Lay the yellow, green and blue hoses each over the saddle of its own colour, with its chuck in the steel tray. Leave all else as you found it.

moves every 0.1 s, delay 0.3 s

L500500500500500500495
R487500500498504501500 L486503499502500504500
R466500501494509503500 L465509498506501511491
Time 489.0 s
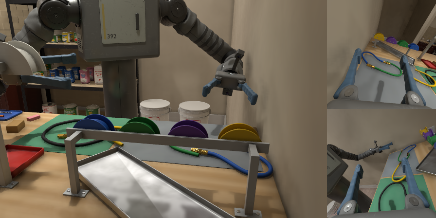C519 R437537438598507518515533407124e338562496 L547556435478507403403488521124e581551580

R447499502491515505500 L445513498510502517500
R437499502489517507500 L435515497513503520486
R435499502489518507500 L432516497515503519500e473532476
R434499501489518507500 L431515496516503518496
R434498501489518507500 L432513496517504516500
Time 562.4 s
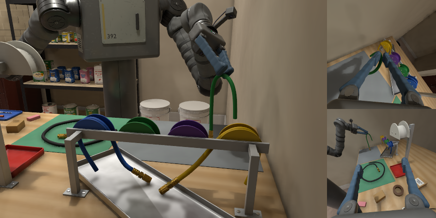C519 R382536439590522461461499408124e335555540 L538535412519547414421455458007e547568518

L500499500e552469506
L500500500500501501500e554463507
Le552459506
Le548456506
Le544453504
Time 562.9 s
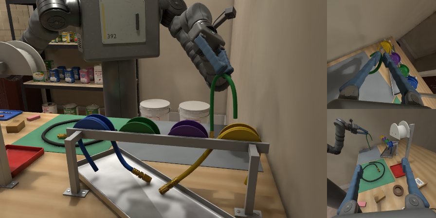C519 R382536439590522461461499408124e335555540 L538535412520547414421456458007e556563519

Le540451503
Le538447502
L501500500
hold
hold
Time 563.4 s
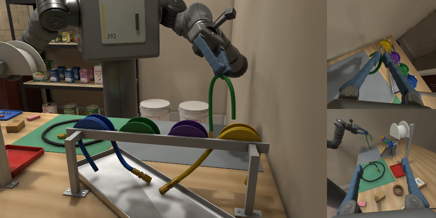C519 R381536439590522461461499408124e335555540 L538535412518547414421455458007e572549521

hold
hold
L495498498500499501500
L490495495499497503500
L481492492499495504500
L475489489498493505500
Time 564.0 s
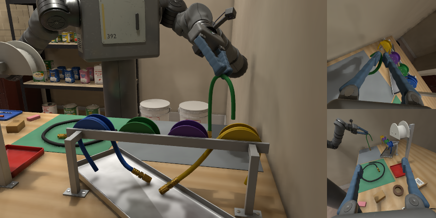C519 R381536439590522461461499408124e335555540 L538535412518547414421455458007e572549521

L467488486498492506500
L459487483497491506500
L451487480497491506500
L445487478497491506500
L446487479498491506500
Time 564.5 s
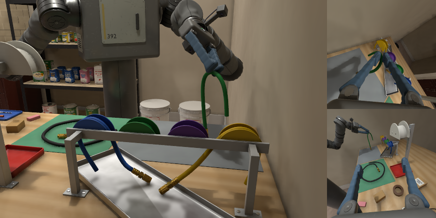C519 R382536439589523461461499408124e335555540 L528532408522547415428449453007e560551509

L450487480498491507500
L458487484497491507500
L465487486497492506500
L473489490497493505500
L480491492498495504500
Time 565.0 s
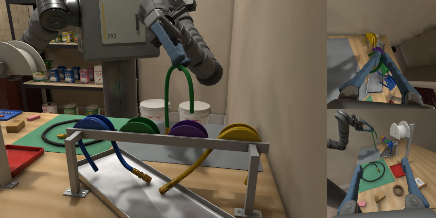C519 R382536439590523462461499408124e335555540 L507526399529547417440441446007e535550493

L488495496
hold
hold
hold
hold
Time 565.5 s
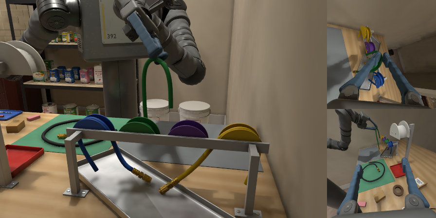C519 R381536439589523461461499408124e335555540 L497523396533546418448436443007e524548488

hold
hold
hold
hold
hold
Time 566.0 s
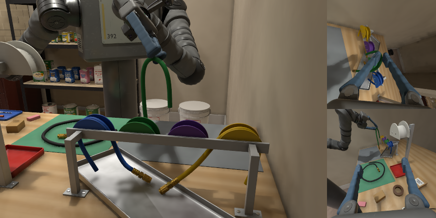C519 R381536439590522461461499408124e335555540 L497523396533546418448436443007e524548488

hold
hold
hold
hold
hold
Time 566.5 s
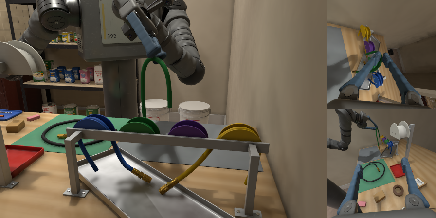C519 R381536439590522461461499408124e335555540 L497523396533546418448436443007e524548488

hold
hold
hold
hold
hold
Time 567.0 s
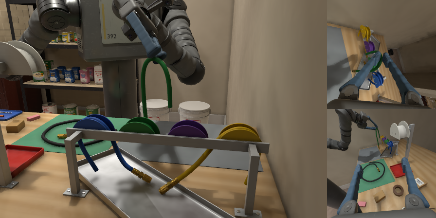C519 R381536439590522461461499408124e335555540 L497523396533546418448436443007e524548488

hold
hold
hold
hold
hold
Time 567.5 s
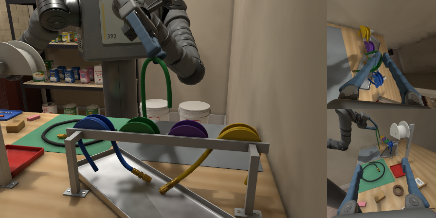C519 R381536439590522461461499408124e335555540 L497523396533546418448436443007e524548488

hold
hold
hold
L499479497499497503500
L498459495498494505500
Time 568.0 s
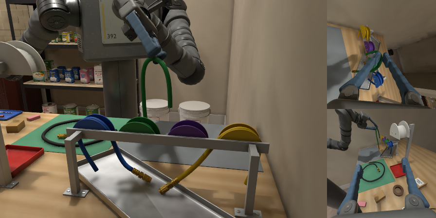C519 R381536439590522461461499408124e335555540 L497523396533546418448436443007e524548488

L496444492496490509500
L495445490495487511500e465463476
L494452486494485513500e475458477
L492459483493485514500e485453478
L490470479493485514500e490456482
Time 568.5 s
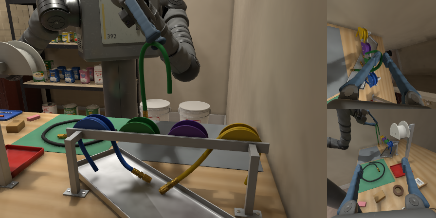C519 R381536439589522461461499408124e335555540 L497510394536547419457431442007e514540482

L489480477493485514500e491459485
L489490477494485514500e491464489
L490496478493485514500e492469491
L492500482493485514500e492472493
L493502485493486514500e495474495
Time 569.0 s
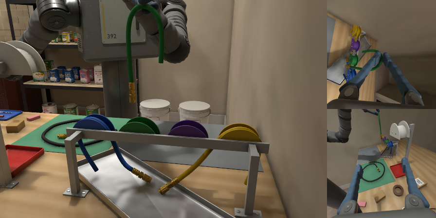C519 R382536439589523461461499408124e335555540 L493496386544548424486420442007e508522474

L494508489495488512500e498481496
L496513492496491510500e500489498
L498513495
L500507497499497503500
hold
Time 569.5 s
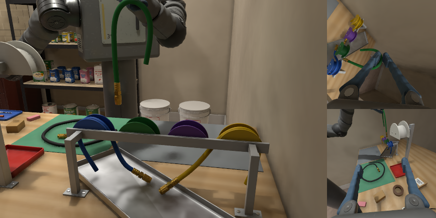C519 R382536439589523461461499408124e335555540 L490497379550550430513415449007e506512472

L499500500
hold
hold
hold
hold
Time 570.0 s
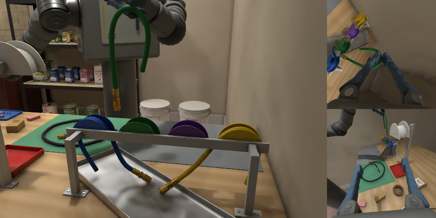C519 R381536439590522461461499408124e335555540 L489499378551551431518415451007e506512472

hold
hold
hold
hold
hold
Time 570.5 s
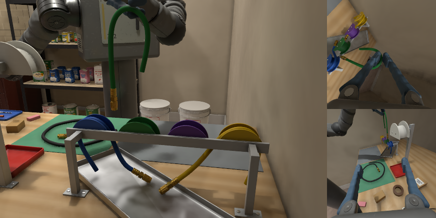C519 R381536439590522461461499408124e335555540 L489499378551551431518415451007e506512472

hold
hold
hold
hold
hold
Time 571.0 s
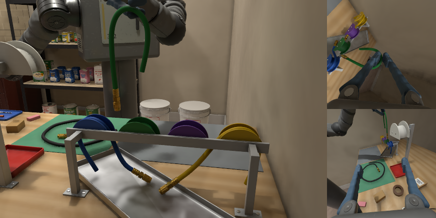C519 R381536439590522461461499408124e335555540 L489499378551551431518415451007e506512472

L505521500502501501500e517506501
L511542500504502502500e531511502
L517558500506502502500e536519504
L519560500507502503500e530523506
L519558500507501503500e522524507
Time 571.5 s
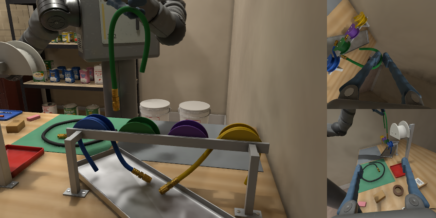C519 R381536439590522461461499408124e335555540 L490502378551552431518415450007e510513472

L520556498507500503500e519522507
L519554497508499507500e515518507
L516550496509498512500e513514506
L514548496509499517500
L512544496509499519500
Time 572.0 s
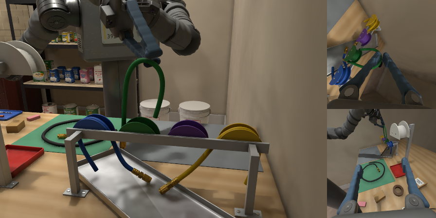C519 R382536439590522461461499408124e335555540 L497524378548559435520420443007e519521475

L510541497508500519500
L508536498507500518500
L506525498505501512500
hold
L501504500501500502500
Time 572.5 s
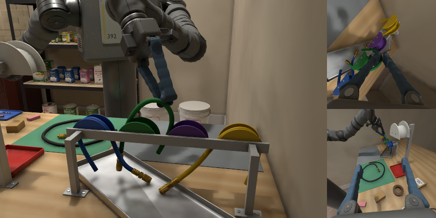C519 R381536439590522461461499408124e335555540 L503546376532577445538436433007e525527477

hold
hold
hold
hold
L497500500
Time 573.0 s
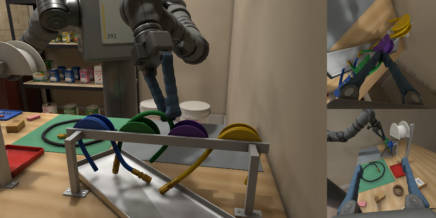C519 R382536439590522461461499408124e335555540 L504551376525581447543442431007e526528478

L495501500500500500512
L495501501
L497501501
hold
L499500500
hold
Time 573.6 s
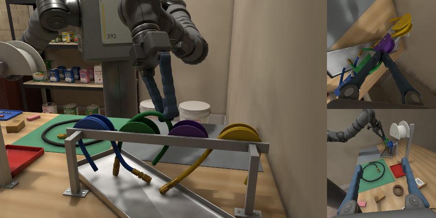C519 R382536439590522461461499408124e335555540 L503551376526581447543442431013e525528478

L500498501500501500504
L501491511499501500500
L500482521498502499516
L493473528494506497500
L484467528490510494517
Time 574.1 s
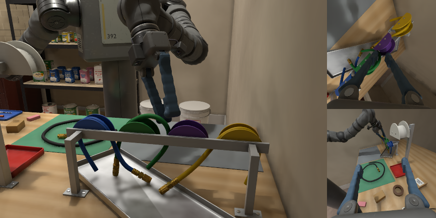C519 R381536439590522461461499408124e335555540 L503550377525581447543442431023e525529478

L475464527486513492500
L472462527485514492516
L470461526484515492500
L471463525485515492500e515503506
L479474518489511494500
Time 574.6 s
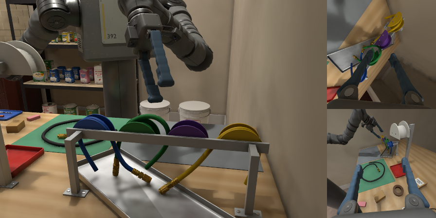C519 R381536439590522462461499408124e335555540 L497539387523572434531431435060e530535482

L488486509
hold
L499499500
hold
hold
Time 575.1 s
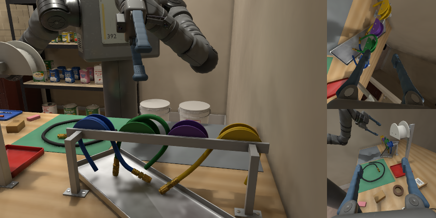C519 R381536439590522461461499408124e335555540 L488527395517558420515419444070e535537484

hold
hold
hold
hold
hold
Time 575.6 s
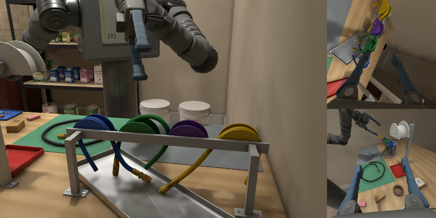C519 R382536439590522461461499408124e335555540 L488527395517558420515419444070e535537484

hold
hold
hold
hold
hold
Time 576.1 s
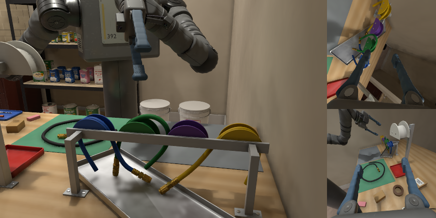C519 R382536439590522461461499408124e335555540 L488527395517558420515419444070e535537484

done
